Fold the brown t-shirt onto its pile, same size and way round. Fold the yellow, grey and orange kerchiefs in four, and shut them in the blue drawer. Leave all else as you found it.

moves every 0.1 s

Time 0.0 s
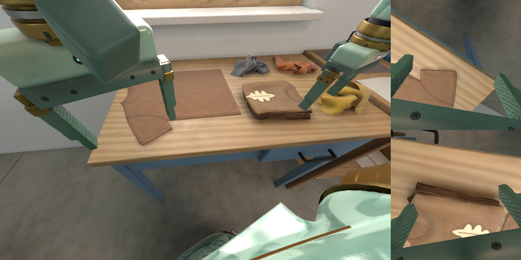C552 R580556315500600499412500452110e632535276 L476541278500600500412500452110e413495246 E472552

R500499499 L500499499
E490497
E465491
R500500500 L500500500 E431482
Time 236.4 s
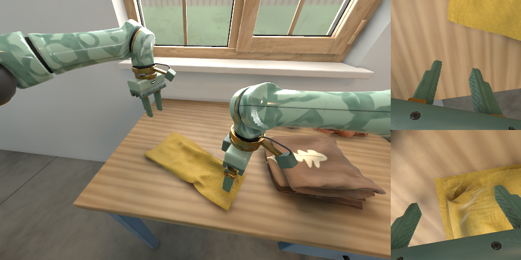C540 R530586299500600500443500418100e597526276 L461568349500600500450500413039e414517295 E509540

R502478500500500500483
R504477501
R506477501500500500487
R509478502
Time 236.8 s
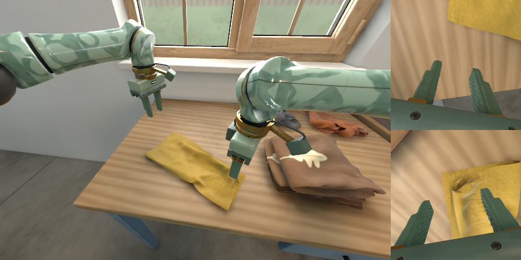C540 R531577300500600500443500418065e598520274 L461568349500600500450500413039e414517295 E509540

R511478503500500500490
R512481503
R511484503500500499495
R509487502
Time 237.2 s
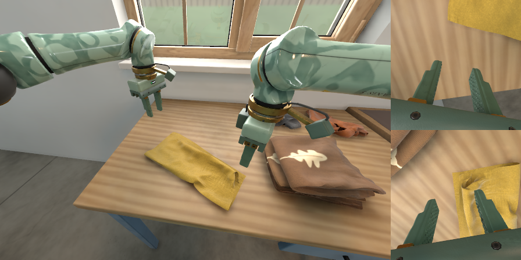C540 R535569301500600500443500418049e600516271 L461568349500600500450500413039e414517295 E509540

R507491501
R504495500
hold
hold
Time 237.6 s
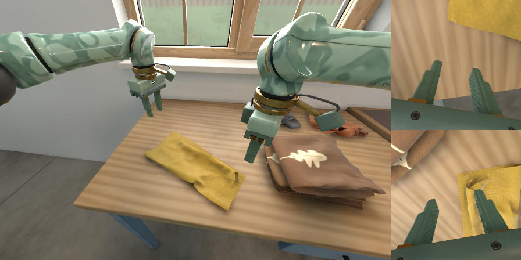C540 R538565302501600500443500418050e601514270 L461568349500600500450500413039e414517295 E509540

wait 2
L498499499500499500500 B500500499
L496499499 B500500497
L494499498500499500500 B499500495
L493500498500499500500 B499500494
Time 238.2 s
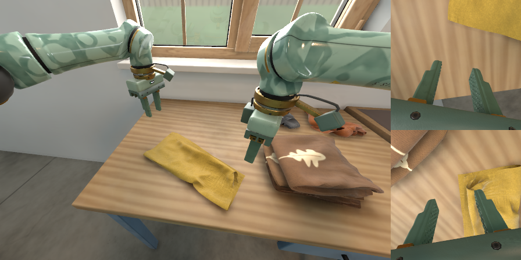C540 R538565302501600500443500418050e601514269 L460568348500600500451500413039e413517294 E509540

L491499498500498500500 B499500492
L489499499 B499501491
L488499499500498500500 B499501490
L486499498500498500500 B499500488
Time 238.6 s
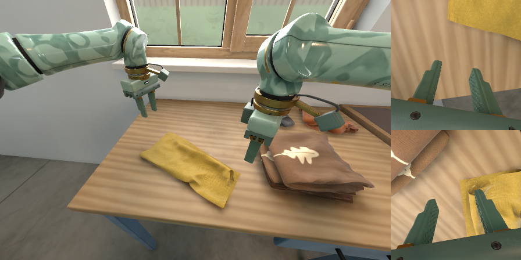C540 R538565302501600500443500418050e601514269 L456568348500600500453500412039e410517293 E509540

L485499497500497500500 B498500487
L484499496500497501500 B498501485
L481499496500497500500 B498501484
L480500496500496500500 B498501483
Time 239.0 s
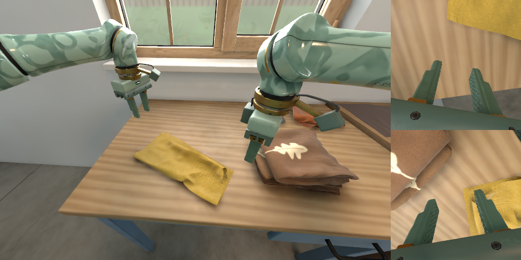C540 R538565302501600500443500418050e602514269 L450567347500600500456500410039e405517291 E509540

L480500496500496500500 B498500482
L478499495500496500500 B497500481
L477499495500496500500 B497501480
L476499494500496500500 B497501479
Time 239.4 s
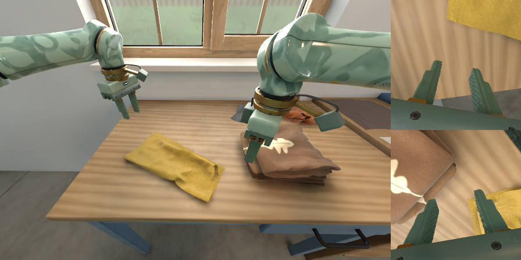C540 R538565302500600500443500418050e601514270 L440568345500600500462500407039e398518287 E509540

L475499493500496501500 B498501478
L475499493500495501500 B497501477
L474499493500495500500 B497501476
L473499491500495500500 B497501476
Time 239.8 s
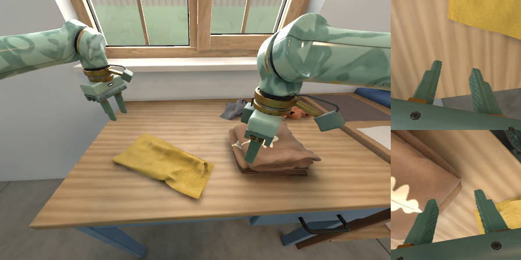C540 R538565302501600500443500418050e601514270 L429568342500600500469500405039e391519282 E509540

L473499491500495500500 B497501476
L473499491500495500500 B497501475
L473499489500495500500 B497501474
L473499489500495500500 B497501474
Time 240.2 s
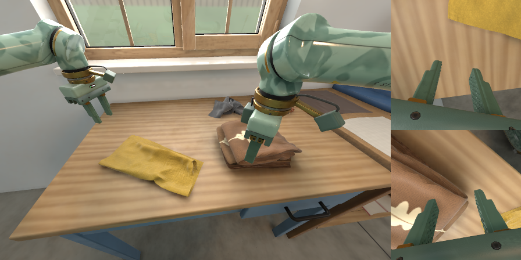C540 R538565302501600500443500418050e601514270 L418568338501600500476500403039e384520275 E509540

L473499489500495501500 B497501475
L472499488500495501500 B497501475
L473499487500495500500 B497501475
L473499487499495500500 B497501474
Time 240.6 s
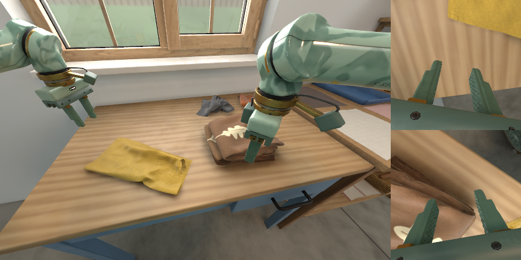C540 R538565302501600500443500418050e601514270 L407568333500600500483500401039e377522268 E509540

L474499487500495500500 B497501475
L475500486500495500500 B497501475
L475499486500495500500 B497501476
L477499486500495501500 B497501476
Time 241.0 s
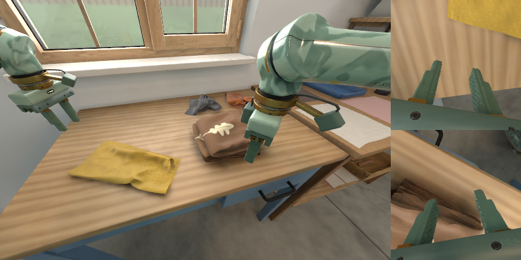C540 R538565302501600500443500418050e602514269 L397568328501600500489500401039e373525262 E509540

L478499487500495501500 B497500477
L478500486500496500500 B497500478
L479499486499496500500 B497501479
L480499486499496500500 B497501479
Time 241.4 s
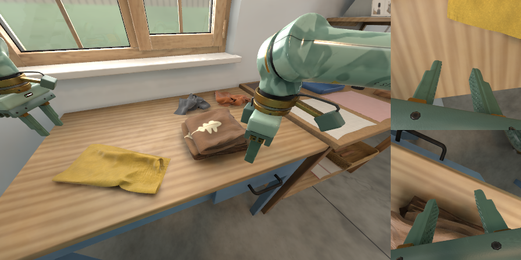C540 R538565302500600500443500418050e602514269 L388568322500600500496500400039e369529255 E509540

L481500487500496500500 B498501480
L483499488500496500500 B498501481
L484499488500496501500 B498501483
L484500488500497501500 B498500484
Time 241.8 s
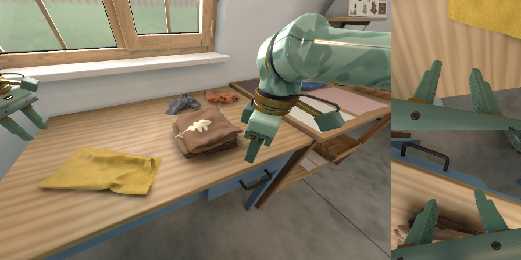C540 R538565302501600500443500418050e602514269 L380567317501600500502500400039e366533250 E509540

L486499489500497500500 B498500485
L488499491500497500500 B498500486
L489499491500497500500 B498501488
L490499492 B499501490
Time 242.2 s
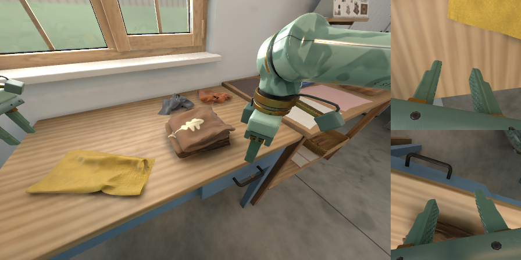C540 R538565302501600500443500418050e601514270 L374567313500600500506500400039e365536245 E509540

L492500493500498500500 B499500491
L493500494 B499500492
L495499494 B499500493
L495499495500499500500 B499500495
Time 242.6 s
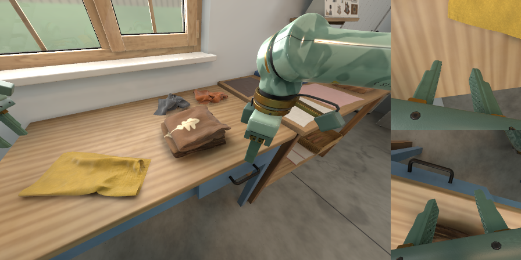C540 R538565302501600500443500418050e601514270 L371567310500600500508500400039e364538243 E509540

L497500497 B500500497
B500500498
hold
hold
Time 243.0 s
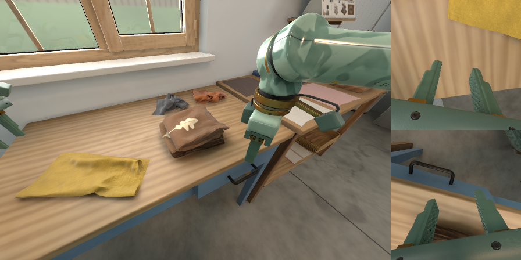C540 R538565302501600500443500418050e601514270 L371568309500600500509500400039e364538243 E509540

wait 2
E499501
E495510
E489521
E487526
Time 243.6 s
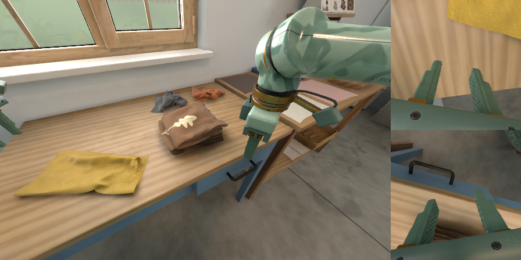C541 R537565302501600500444500417050e601514271 L370567308500600500510500401039e364538242 E508541

hold
hold
hold
hold
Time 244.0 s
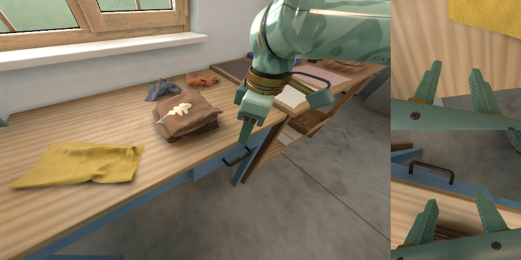C546 R534563304501600500447500415050e599512275 L367565304500600500514500401039e363536237 E506546

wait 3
R502500499501498500500 L502499499500502500500
R504501499503496501500 L504499499500503500506
R507503498504493501500 L507499498500506500500
R509504498505491501500 L509500498500508500504
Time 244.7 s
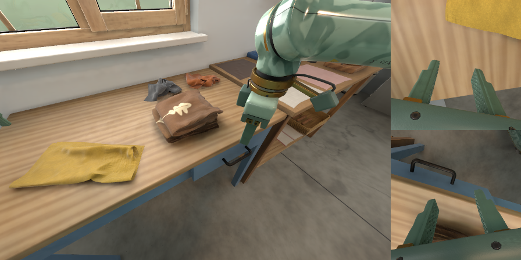C546 R535564304500600503452503412050e601514275 L368565304500600500509500400045e363536237 E506546

R511506497507488501500 L511500498500509500500
R512506497508487502500 L513500497500510500504
R512507497508486502500 L514499497500511500500
R511507498508486502500 L513499497500512500505
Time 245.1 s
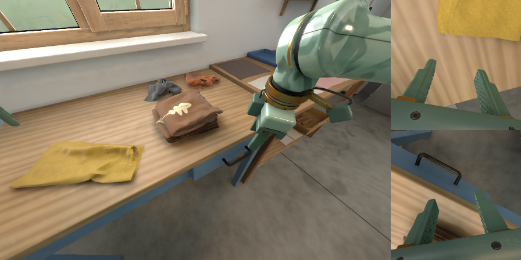C546 R540566303496599514469512406050e609520271 L373565303500600500495500400053e363536237 E506546

R511508498508486501500 L513500498500512500500
R511509498508487501500 L514500497500511500504
R510509498508487502500 L514499497500511500500
R509509499508486502497 L514499497500511500504
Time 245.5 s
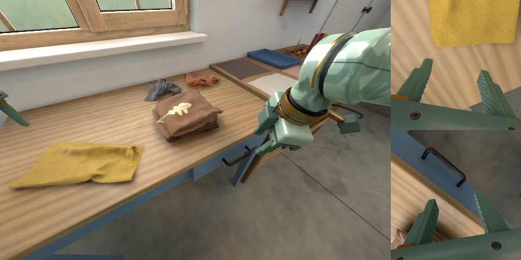C546 R545570303490597524487523404050e617528266 L379565302500600500478500402062e363536237 E506546

R508509499508486502500 L514499497500511500500
R507509499508486502500 L514500497500511500504
R507509499508487502500 L514500497500511499500
R506510500508487502500 L514499497500511499505
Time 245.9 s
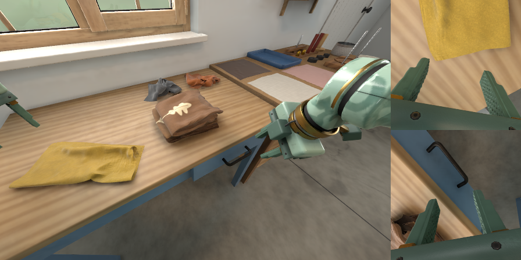C546 R548574302482593533506534406047e623536259 L385565301500600500463500407070e363535237 E506546

R505510501509486502500 L514499497500511500500
R505510501509486502500 L515500497500511500504
R504510500508487502500 L515500497500511500500
R503511501508487502500 L514500497500512500504
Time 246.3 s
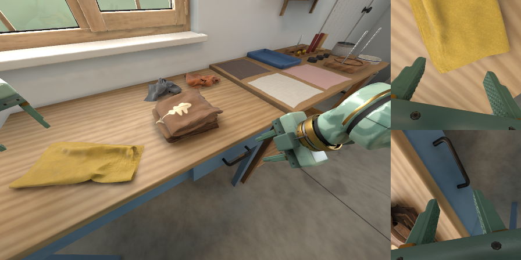C546 R550579303473588539523546414047e629544251 L391565300500600500448500414079e364534238 E506546

R502511502509489502500 L514500497500513500500
R502511502509491503500 L515500497500514500504
R502510503509493504500 L515500497500515500500
R502512503509494504500 L515500497500516500504
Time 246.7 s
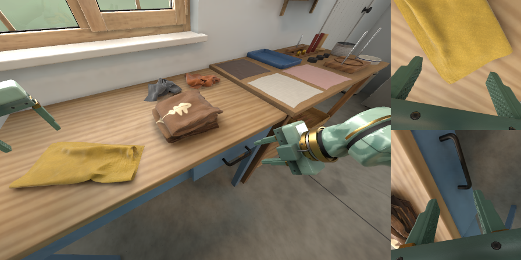C546 R551584304464581546533557425047e632549243 L397566299500600500432500427087e364533240 E506546

R502512503509495505500 L516501497500516500500
R501513503509495505500 L516502497500516500503
R501513503510495504500 L516502497500515499500
R501513503510495504500 L515502497500515499504
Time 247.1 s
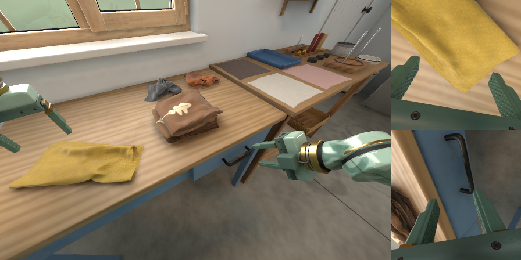C546 R552590306456572553535568436047e634552235 L404566298500600500417500444094e364532242 E506546

R501514503509495505500 L516503497500516500500
R501514503509495505500 L517503497500516500504
R500515504509495504500 L517503497500516500500
R499515504509495504500 L516503497500516500504
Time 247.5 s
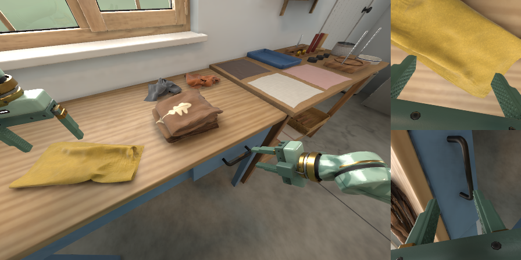C546 R552595307448563558535577447047e636554229 L410568297500600500407500463102e365530244 E506546

R499515504510495504500 L516504497500516500500
R500515503510495505500 L516504497500515500500
R499514503508495504500 L516503497500514500500
R499512503507496503500 L513502498500512499504
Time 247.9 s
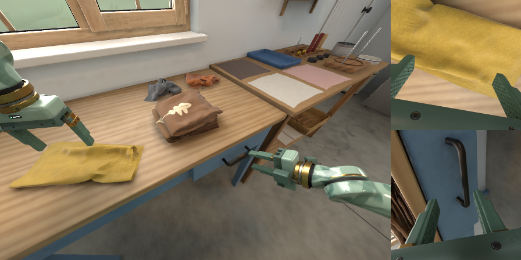C546 R552602308440552561534585460047e635557227 L417569297499600500401499485106e367528248 E506546

R499509503506497502500 L510502498500510499500
R499507501504498502500 L507501498500507500500
hold
L501500499
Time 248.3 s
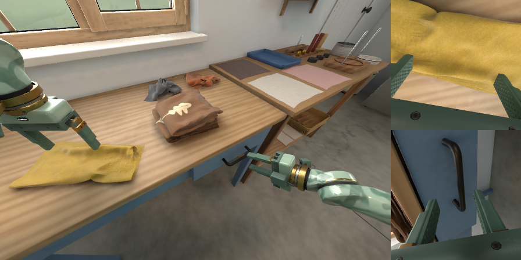C546 R552606309436545562533589468047e635559227 L421570296500600500400500498110e367527250 E506546

hold
hold
R500500500
R498501501
R497502502
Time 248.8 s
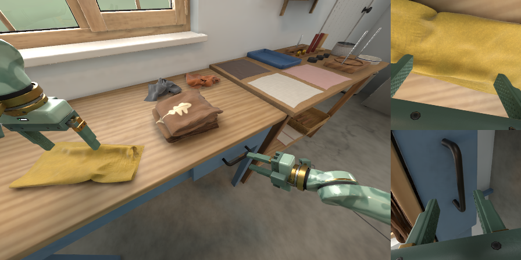C546 R551606310436546562533589468047e635560227 L421570296500600500400500497110e367527250 E506546

R496502503
R496502504
R496502504
R497502503
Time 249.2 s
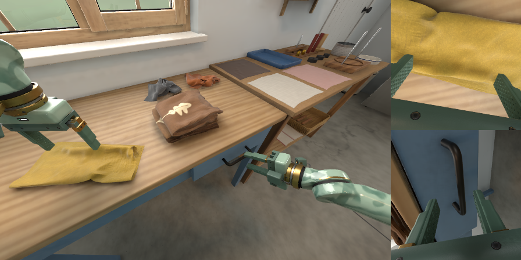C546 R550607311436546562533589468047e634562229 L421570296500600500400500497110e367527249 E506546

R497502503
R496503503
R496503503
R497502503
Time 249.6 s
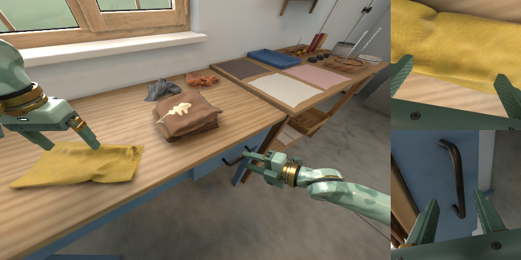C546 R548609313436546562533589468047e632564231 L421570296500600500400500497110e367527249 E506546

R497502503
R496503503
R496503503
R497502503
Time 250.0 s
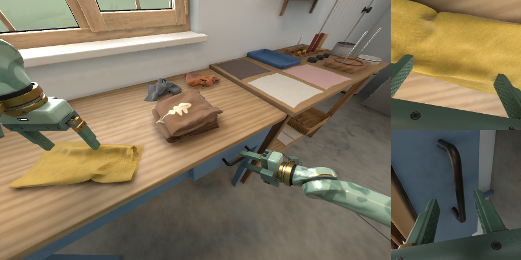C546 R547610314436546562533589468047e631566232 L421570296500600500400500497110e367527249 E506546

R497502503
R496502503
R496502503
R496502503
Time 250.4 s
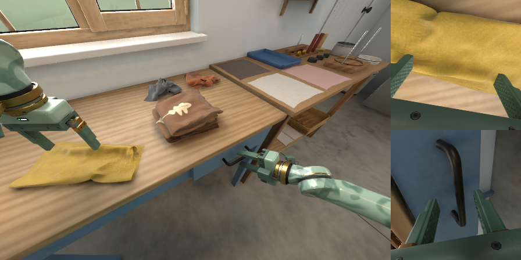C546 R545611316436546562533589468047e630568234 L421570296500600500400500497110e367527249 E506546

R497503503
R497503504
R496503503
R496502503
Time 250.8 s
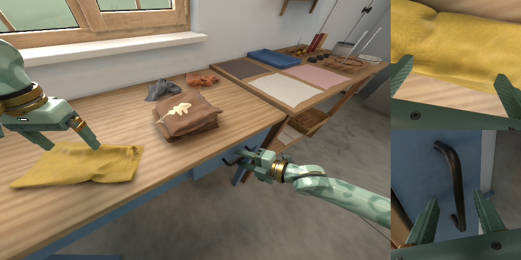C546 R544613317436546562533589468047e629570235 L421570296500600500400500497110e367527249 E506546

R497502503
R498502503
R498501501
L500500500
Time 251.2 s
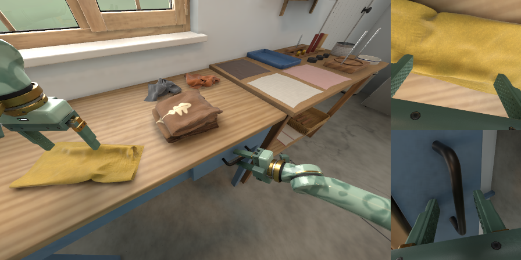C546 R543613318436545562532589468047e628571236 L421570296500600500400500497110e367527250 E506546

hold
hold
R499501500498502502491
R499501500495503504500
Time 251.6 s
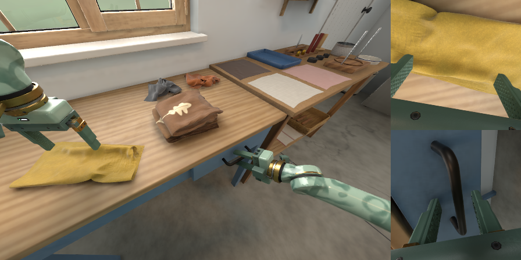C546 R543614318436545562530589466038e628572236 L421570296500600500400500497110e367527250 E506546

R499501500494504505491
R500500499494504505491
R500499499497502503493
hold
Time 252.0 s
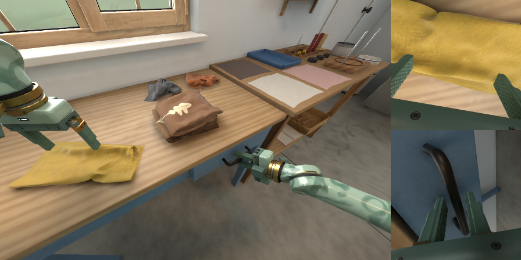C546 R543614318436545562524589460025e627572236 L421570296500600500400500497110e367527250 E506546

R501500500500500500500
R501500499500500500491
hold
R499499499500500500493
